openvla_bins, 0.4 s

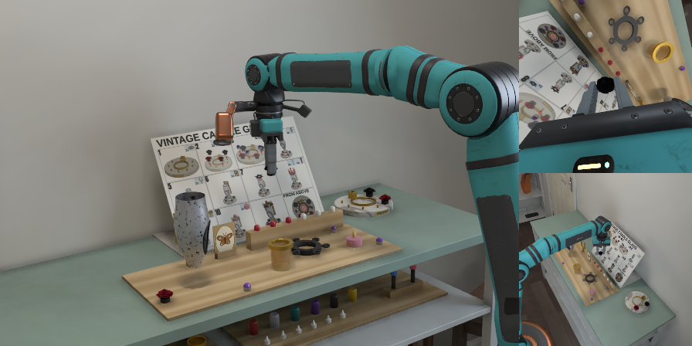R 27 -16 1647, 4 96 27, 13 26 -96, 30. Camera 1424, -4 -96 -27

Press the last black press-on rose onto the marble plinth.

194 129 190 126 79 115 0
